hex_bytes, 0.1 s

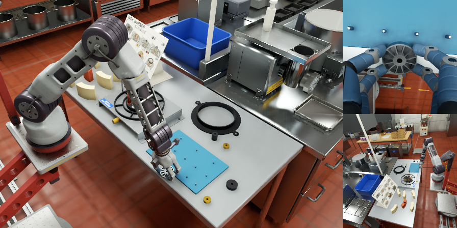R 11 992 797, 14 98 13, 76 -2 -65, 39, tips 19 -27 146, 18 27 146, -18 27 146, -18 -28 146. Base. Camera 1012, 2 65 76, 100 -3 0

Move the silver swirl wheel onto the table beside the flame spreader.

8058137AB800800800CF1800800800800800800800800800800800800800800800
